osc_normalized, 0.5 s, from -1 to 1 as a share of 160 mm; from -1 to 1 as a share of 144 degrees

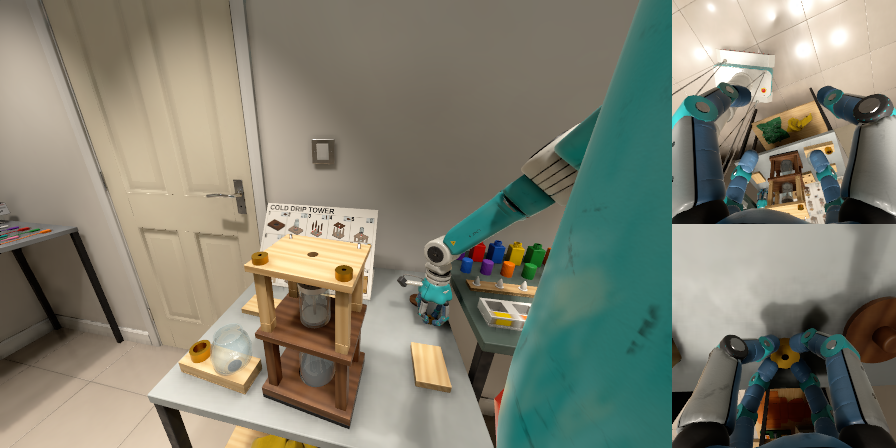R 259 -634 15, 1 0 -100, -32 -95 0, 19, tips 0 -14 123, 16 0 122, 0 18 123, -16 0 123. L 307 320 527, 1 0 -100, 63 77 0, 77, tips 0 45 123, 45 0 123, 0 -46 123, -46 0 123. Base. Head -50 20. Camera 136 -71 485, 61 -72 -34, -77 -64 0

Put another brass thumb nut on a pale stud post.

[0.003, 0.016, 0.419, 0.000, 0.000, 0.000, 0.94, 0.000, 0.000, 0.000, 0.000, 0.000, 0.000, 0.000, 0.000, 0.000, 0.000, 0.000, 0.000, 0.000, 0.000, 0.000, 0.000, 0.000, 0.000, -0.23, 0.000, 0.000, 0.000, 0.000, 0.000, 0.000, 0.000, 0.000, 0.000, 0.000, 0.000, 0.000, 0.000, 0.000, 0.000, 0.000, 0.000]
